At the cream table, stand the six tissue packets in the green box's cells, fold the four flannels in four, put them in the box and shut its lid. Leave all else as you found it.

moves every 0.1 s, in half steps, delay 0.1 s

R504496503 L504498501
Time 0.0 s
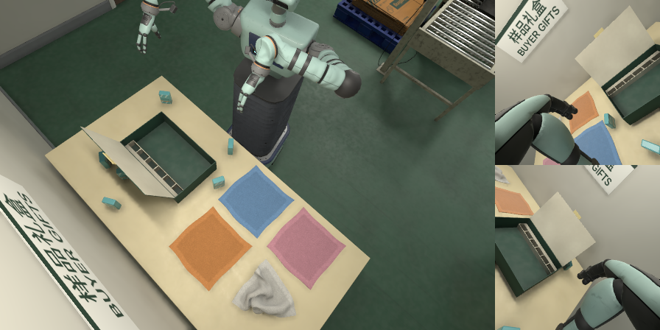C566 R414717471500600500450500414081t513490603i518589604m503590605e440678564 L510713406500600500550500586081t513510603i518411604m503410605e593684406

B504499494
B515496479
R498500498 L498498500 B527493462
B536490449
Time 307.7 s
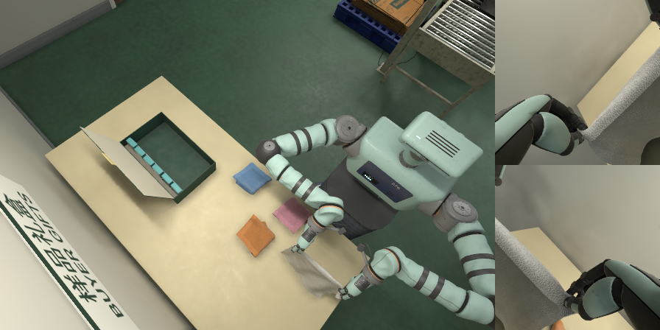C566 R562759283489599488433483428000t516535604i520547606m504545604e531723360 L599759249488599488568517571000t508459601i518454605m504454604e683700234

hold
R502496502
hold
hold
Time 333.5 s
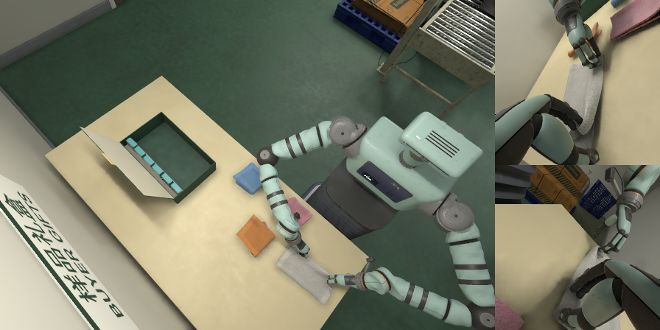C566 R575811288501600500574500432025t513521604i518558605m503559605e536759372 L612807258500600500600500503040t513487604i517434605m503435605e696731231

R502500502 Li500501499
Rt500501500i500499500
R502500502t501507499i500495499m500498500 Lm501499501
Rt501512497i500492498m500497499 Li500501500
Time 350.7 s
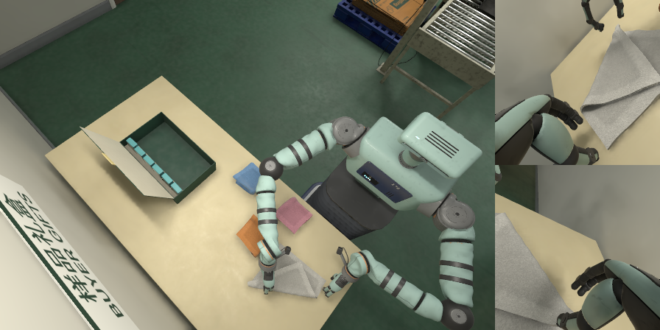C566 R539796257500600500501500400038t512514605i518564606m503564605e537744352 L602803253500600500562500579039t513486604i517435605m504435605e674732232

R505488507500504500500
hold
hold
R510500512500504500500 L500498502t500499500
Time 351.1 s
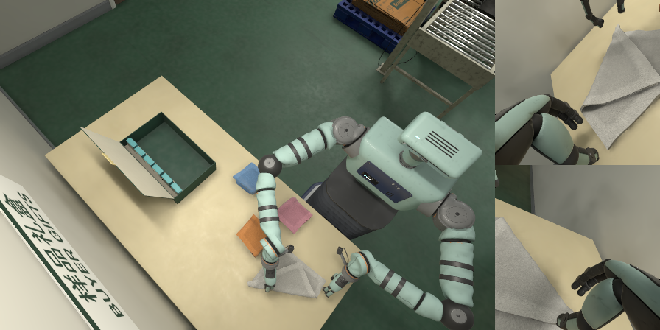C566 R539794258500600500498500400038t512514605i518564606m503564605e536742354 L602803253500600500562500579039t513486604i517435605m504435605e674732232

R518500526500512500500t500501500 L498500502t499500500m500501500
R525500539500520500500 L493502503
R534502547500524500500 L487502502i500501500
R537506552500526500500 L485502501t500496500i500502500
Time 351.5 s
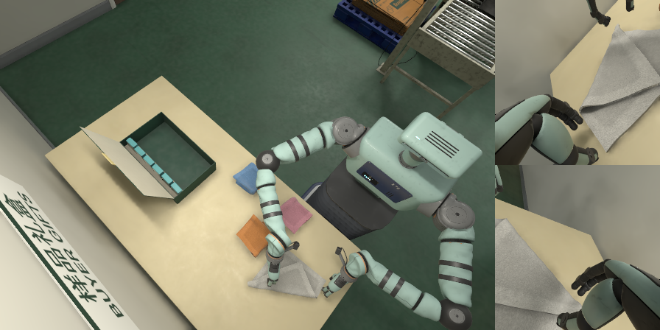C566 R544795264500600500487500401037t512514605i518564606m503564605e534742358 L601804253500600500562500579038t512486604i517435605m504435605e673733232

R535508551500528498500 L485504501t500499500i500501500
R530510546500528498500 L485506501t501496500i500502500m500501500
R525514539500528500500 L484506501t500501500i500499500m500499500
R518518536500528500500 L485504501i500500501m500501500
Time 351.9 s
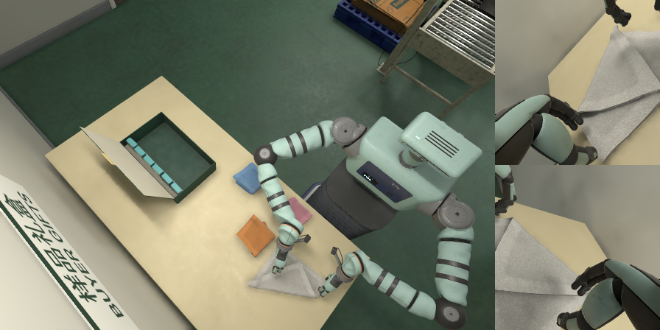C566 R551798274500600500467500406037t512515605i518564606m503564605e532743365 L597805253500600500562500579035t513483604i517437605m504436605e670734233

R512520533500530500500 L487504502
R512522531500530500500 L491506502
R512522531502528500500 L494508501i500500499e491502504
R510522524502522500500 L498510502i500500499
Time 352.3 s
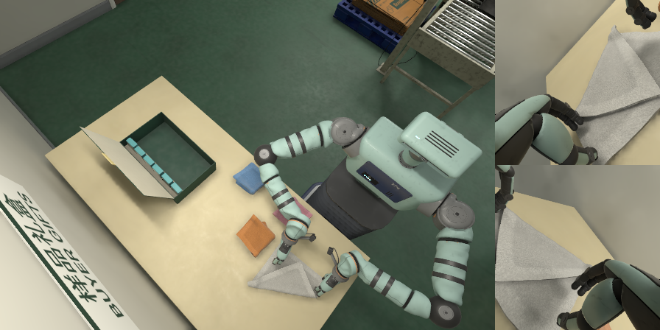C566 R554804282500600500444500417037t512515605i518564606m503564605e533749368 L594808253500600500562500579036t512485604i517436606m504436605e667736234

R507522518500516500500 L500508502
R504524511 L502510500
R501520504500502500500 L502508500
R502516502 L502504502
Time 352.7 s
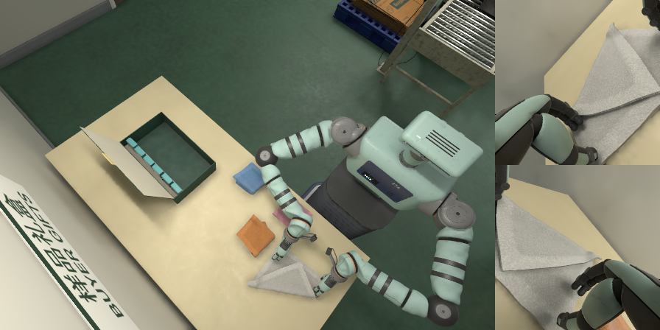C566 R554808284500600500438500421037t512515605i518564606m503564605e534752368 L594810253500600500562500579036t512485604i517436605m504436605e667737234

R502510500 L502502502
R502504500
hold
hold
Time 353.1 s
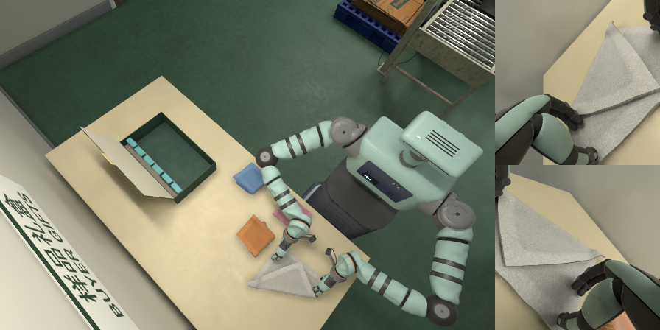C566 R554811284500600500438500421037t512515605i518564606m503564605e535754369 L594811253500600500562500579036t512485604i517436605m504436605e667738235

hold
L502500500
R502498502
R502500502 L502502502
L500502502
L500502502
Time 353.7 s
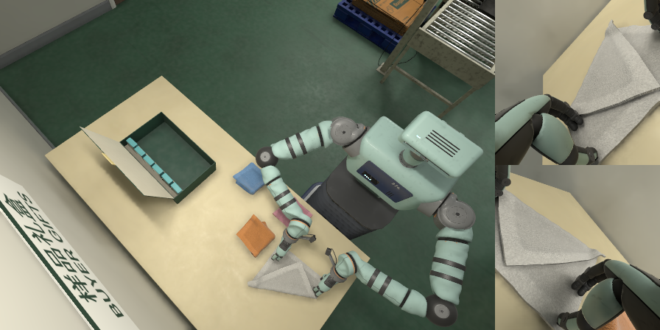C566 R554811284500600500438500421037t512515605i518564606m503564605e535754369 L594812253500600500562500579036t512485604i517436605m504436605e666738235

Rt500503500i500497500m500497500 Lt500498500i500502500m500502500
R502498500t501505499i500496499m500498499 L502500500t501495499m500501500
R500500500t500502500i500498500m500498500 Lt501487498i500507499m500503500
L502502500t502481496i500512498m500506499
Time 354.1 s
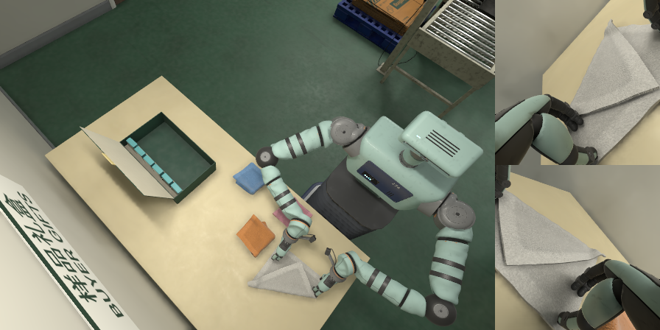C566 R555811284500600500438500421033t513517604i518562605m503562605e535754369 L594812253500600500562500579034t512484604i517437605m504438605e666739235

hold
R502500502 Lt500493498i500506499
Lt499501501i500501501m500502501
L502500502t499505502i500499501
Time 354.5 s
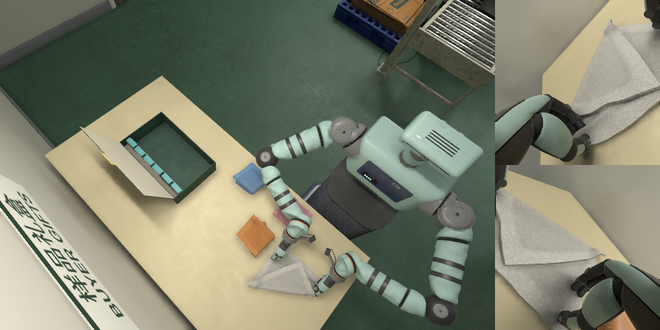C566 R554812284500600500438500421032t513517604i518562606m503562605e535755369 L594813253500600500562500579009t514467601i517448603m504443604e666739235

R502498500 Lt499506502i500498501
R502500500 L502502502
Rt500502500i500498500m500497500 Lt500503501
R502500500t501506499i500495499m500498499 Lt500504502i500497501
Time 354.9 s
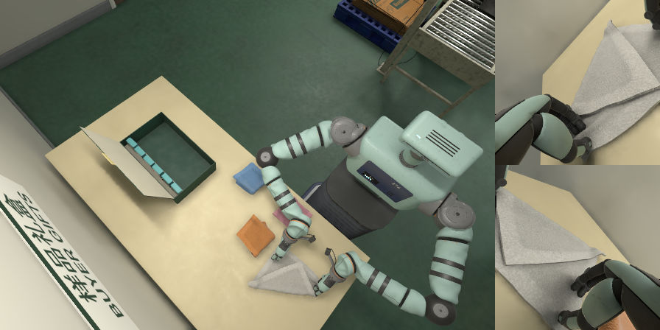C566 R554812284500600500438500421032t512517604i518562606m503562605e535755369 L594813253500600500562500579013t513472603i517447604m504444604e666739235

Rt501513497i500491498m501496499 Lt500506502i500495501m499498501
R502500502t502517496i500488497m501495499 Lt500508501i500494501m499497501
R502500502t501511497i500492498 Li500494501
R500500500t500503500i500497500m500497500 Lt500507501i501495501m500496501
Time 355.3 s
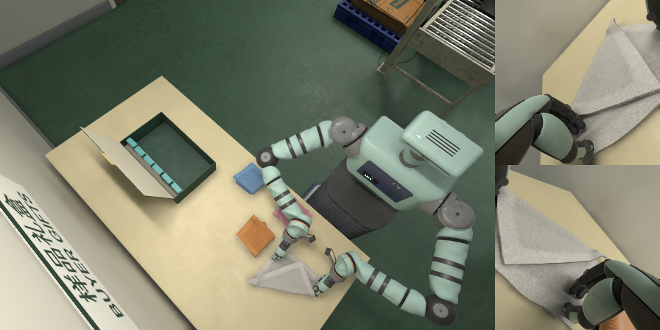C566 R555813284500600500438500421011t514531602i518552603m504557604e535755369 L594812253500600500562500579020t513476604i517444605m503443605e666739235

R500500500t499497502i500501501 L502500500t500506501i501495501
R502500500t499495502i500502501 Lt500505501m500496501
Rm500500501 L502502500t500504500
Rt499496501
Ri500502501 Lt500499500i500501500m500501500
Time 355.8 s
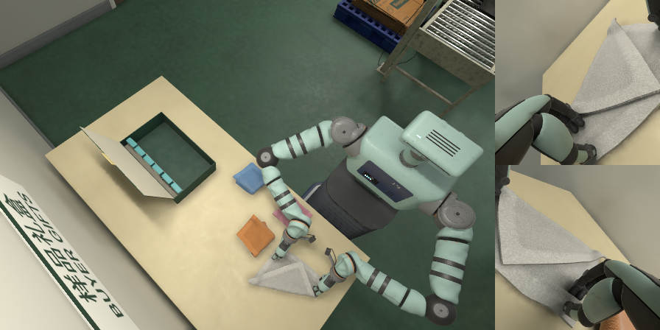C566 R554813284500600500438500421011t513530603i518551604m504555604e535755369 L594812253500600500562500579028t513481605i518441605m503441605e666739235

Rt500496501i500502501 Lt500493499i500503499
Rt500495501i500504501m500501500 Lt501485497i500508498m500504499
Rt500494501i500505501m500502501 Lt502478494i499513497m500506498
Rt500497501i500503501m500501501 Lt502478492i499514496m500507498
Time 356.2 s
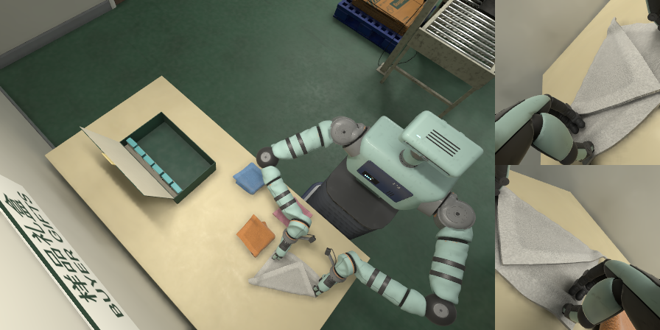C566 R555813284500600500438500421016t513526604i518553605m504555605e535755368 L594812253500600500562500579011t513470602i518447604m504444604e666739235

Lt502483493i500512496m500507498
Rt500503500i500498500m500499500 L502500502t501490496i500508497m500505499
Rt501508498i500495499m500498499 Lt501494498i500506498m500502500
Rt500507498i500496499 L502502500t500498500i500504500m500501501
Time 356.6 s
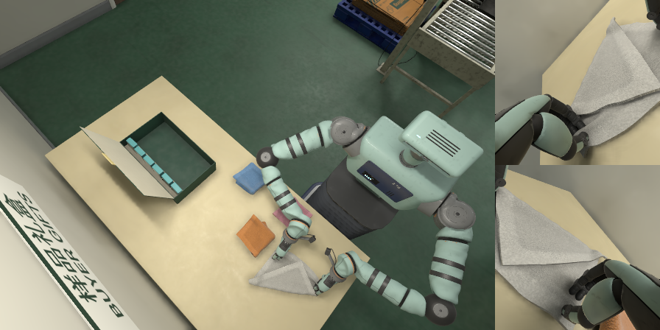C566 R555812284500600500438499421016t513526604i518553605m504555605e535755369 L594813254500600500562500579002t514464601i518450603m504449603e666739235

Rt500504499 Lt500501501i500502500m500500501
Rt500499500i500501500 Lt499503502i500501500
Rt500497502m500501501 Lt499503502
Rt500498501m500500501 Lt499503502i500500501m500499501
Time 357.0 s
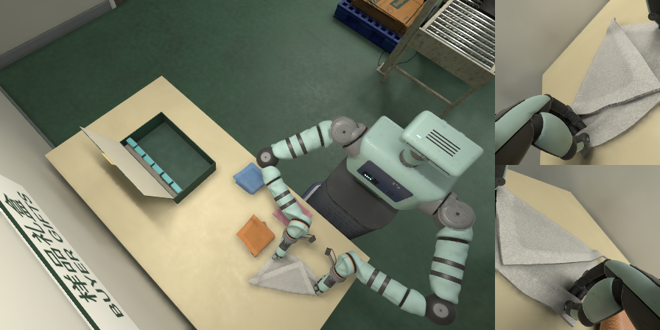C566 R555813284500600500438500421009t513531603i518550604m504554604e535755368 L594813253500600500562500579004t513466602i518451604m504449604e667739235

R500502502t500504499i500497499m500498500 Lt500503501i500499501
Rt501511496i500493498m500495499 Lt499505502i500498502m500500502
Rt502519491i499487495m500493497 Lt500501501i500499501m500499501
Rt502519491i499487495m500493497 Lt501493498i500503499m500501500
R502500500t502518492m500495498 L502502500t501487496i500507497m500503499
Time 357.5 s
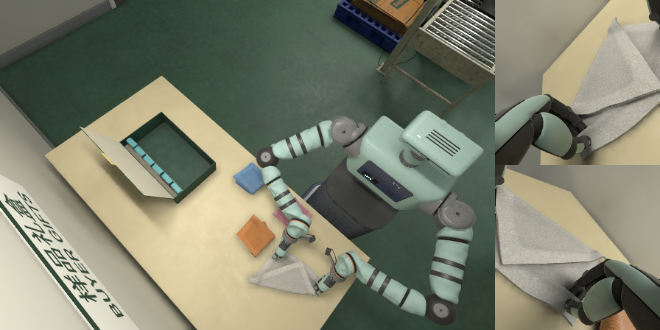C566 R554813284500600500438499421003t514533602i518548603m504550604e535755369 L594812253500600500562500579006t513469604i518451605m504449605e667739235

Rt502518492m500496499 Lm500504499
Rt502520491i500486495m500495499 Lt502484493i499510496m500505498
Ri500485494 L502502502t502481491i499513495m500506498
Rt503521490m500494498 Lt503478489i499515494m500507497
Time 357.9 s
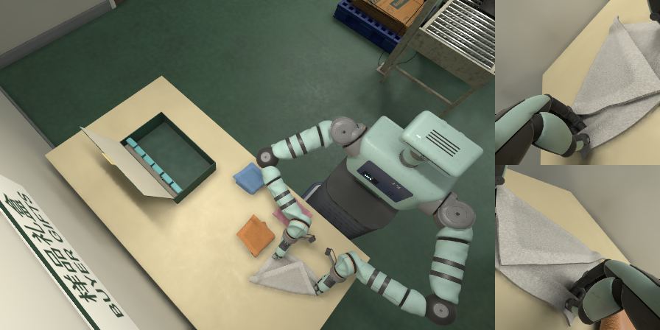C566 R554813284500600500438500421002t514534602i518548604m503549603e535755369 L594813253500600500562500579002t513465603i517452604m503451604e667739235

R502502500i498484494m500494498
L502504500t503477488i499515493
Rt502522489i499484493m501494498 Li499516493m501507497
R500502502t504523489i502484493
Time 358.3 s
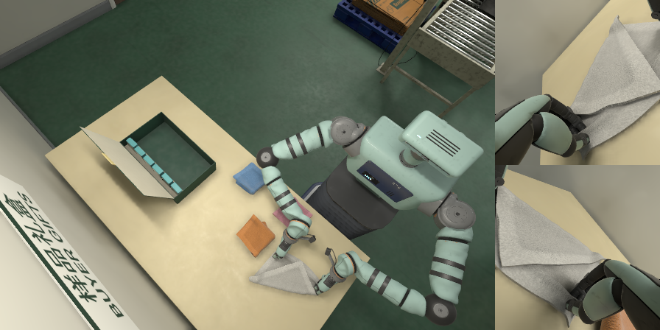C566 R555813284500600500438499421001t512534603i514547604m503547603e535755368 L594813253500600500562500579001t513465603i516452604m503452604e667739235

Ri501483493
Ri495485493m500494497
Rt502523489i496484493
Ri501483492 Lt504477488
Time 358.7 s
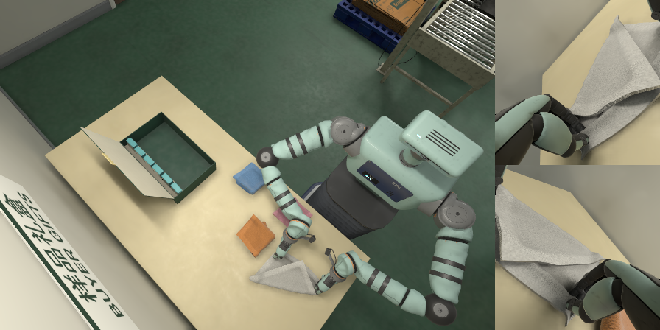C566 R555813284500600500438499421000t512534603i515547605m503546603e535755368 L594813254500600500562500579000t512465603i515452604m504452604e667739235

hold
L502502500
R500496502 L502498500
R500490500t504523488 L500492500
R502482500502502500500 L500482500500502500500
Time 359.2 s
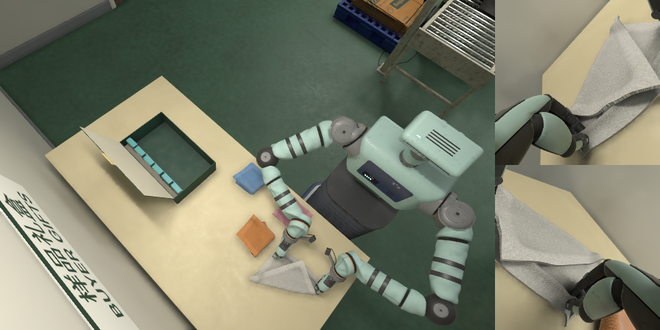C566 R555812284500600500438500421000t512535603i516548605m503546604e535755369 L594812254500600500562500579000t512465603i515452604m504452604e667739235

R504474501 L502474500
R504468501500502500500 L502468500
R504464499 L502464500502502498500
R507458497502502498500 L502458498
